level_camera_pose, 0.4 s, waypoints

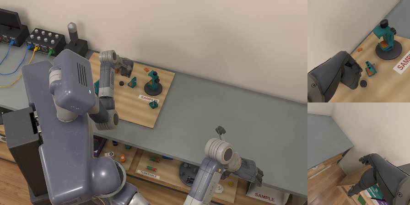R 340 1126 575, 0 100 0, 100 0 5, 96, tips 15 -12 123, 21 106 124, 4 106 125, -13 107 122, -28 104 102. L -95 1369 1282, 5 100 -4, -58 0 -82, 0, tips 21 -44 80, 17 -48 124, 6 -44 74, -10 -41 66, -22 -39 60. Base. Camera 2255, 2 78 63, 100 -3 0
R585782394500600500600500505096t500500500i500500500m500500500r500500500l500500500 L476842570505600496442500418000t500500500i500500500m500500500r500500500l500500500 B500500500

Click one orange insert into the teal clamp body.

L480848569520597485441500419000m500501501
